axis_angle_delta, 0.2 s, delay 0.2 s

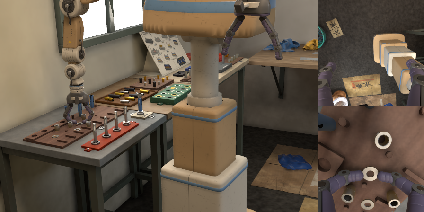R 66 -568 -2, 0 0 -100, -61 79 0, 22, tips 0 -20 130, 0 18 130. L 294 285 415, 0 0 -100, 0 -100 0, 126, tips 0 75 146, 0 -74 147. Base. Camera 1383 713 641, -79 -53 -30, -54 84 -3

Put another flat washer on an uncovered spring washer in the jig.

right position: 0.0 0.3 1.3; gripper: 0.6; thumb: 0.0 0.3 -0.1; index: 0.0 -0.4 -0.2
left position: 0.0 0.0 0.0; rotation: -0.62 -0.78 0.09 0.1
base: 0.0 0.0 0.0
